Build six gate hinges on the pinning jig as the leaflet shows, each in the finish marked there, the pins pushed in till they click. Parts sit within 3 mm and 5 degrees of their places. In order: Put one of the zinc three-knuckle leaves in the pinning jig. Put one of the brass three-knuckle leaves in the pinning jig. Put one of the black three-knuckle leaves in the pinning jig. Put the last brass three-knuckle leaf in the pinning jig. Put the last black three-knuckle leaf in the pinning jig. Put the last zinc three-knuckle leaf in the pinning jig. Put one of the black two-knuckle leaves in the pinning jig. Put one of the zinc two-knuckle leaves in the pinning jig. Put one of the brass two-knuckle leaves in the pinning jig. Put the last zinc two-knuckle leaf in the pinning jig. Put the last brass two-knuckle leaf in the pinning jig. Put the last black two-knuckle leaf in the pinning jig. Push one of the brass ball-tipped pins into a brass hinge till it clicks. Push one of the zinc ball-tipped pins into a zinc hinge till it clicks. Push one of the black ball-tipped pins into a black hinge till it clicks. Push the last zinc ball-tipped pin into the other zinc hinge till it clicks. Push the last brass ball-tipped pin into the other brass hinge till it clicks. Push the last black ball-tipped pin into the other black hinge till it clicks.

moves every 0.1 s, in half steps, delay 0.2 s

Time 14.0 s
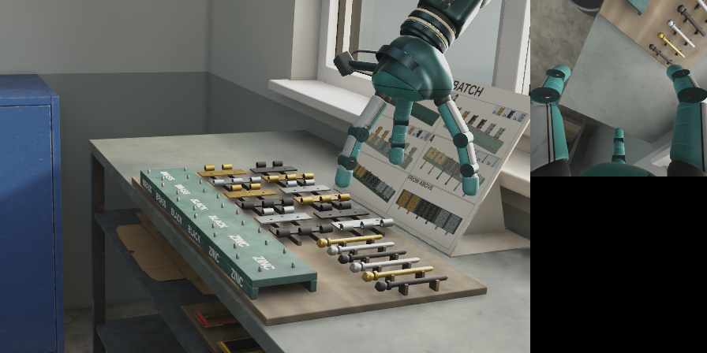C515 R543562489499600500589501545148t500416653i573542653m427542653e498485510

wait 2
R504500498498502499500
R508502493495506493500
R513506490492512491500
R520506485489516488500
R523508480487520484500
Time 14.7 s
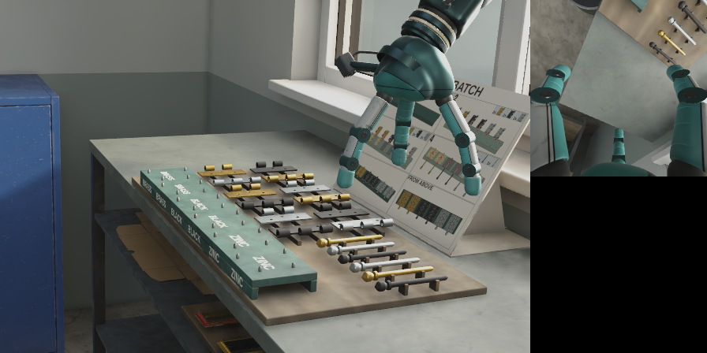C515 R544562488502600498591499543148t500416653i573542653m427542653e497485510

R529508477484524479500
R531506471480528477500e498518499
R534506468479534475500e490540500
R532504464479538472500e490544500
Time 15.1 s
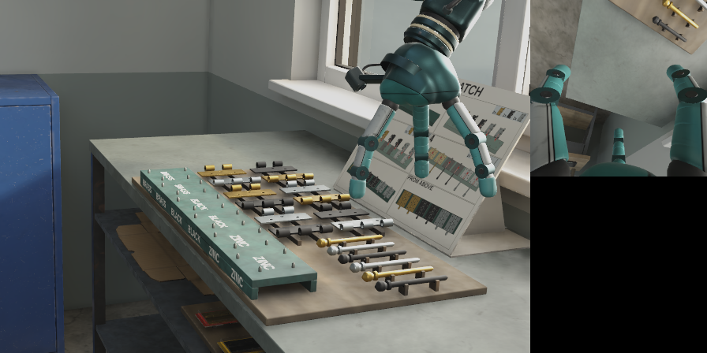C515 R550564484513598486595492529148t500416653i573542653m427542653e497489510

R533502462477542468500
R531496458476546466500
R524496458476552463500
R518490455477556458500
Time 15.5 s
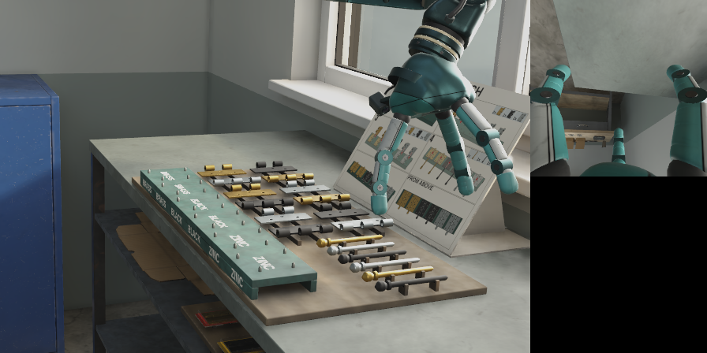C515 R556564477524592469597477508148t500416653i573542653m427542653e496495510

R510490456478558457500
R501488457480562458500
R493488461481564457500
R484486466484568453500
